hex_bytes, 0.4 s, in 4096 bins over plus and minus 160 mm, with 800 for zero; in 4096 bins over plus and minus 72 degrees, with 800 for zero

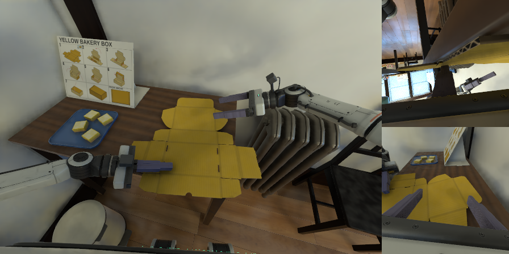R 120 391 456, -89 39 23, 32 16 94, 120. L -79 471 228, 93 34 15, -15 -1 99, 0. Base. Head 3 49. Camera 1269, 0 75 66, 100 0 0

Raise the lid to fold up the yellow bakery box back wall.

65D8EF92183F7CF922101800800800800800800FF9800800800800800
